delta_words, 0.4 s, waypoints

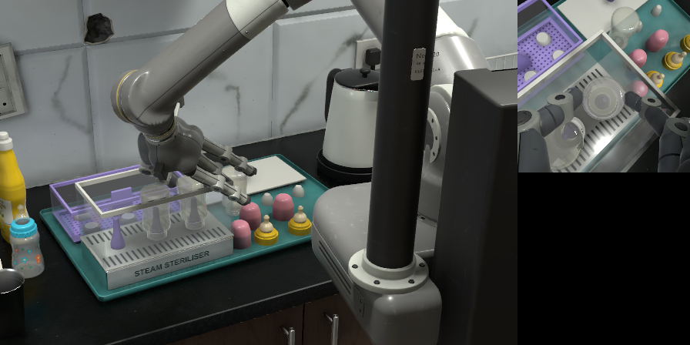R -123 726 1433, 20 81 55, 96 -6 -26, 50, tips 0 -38 176, 30 111 167, 0 36 178, -30 112 167. Base. Camera 874, 0 44 90, 100 -1 0

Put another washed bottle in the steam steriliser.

R up 2 open 7t500496500i500500500m500504500r500500499 B500500500
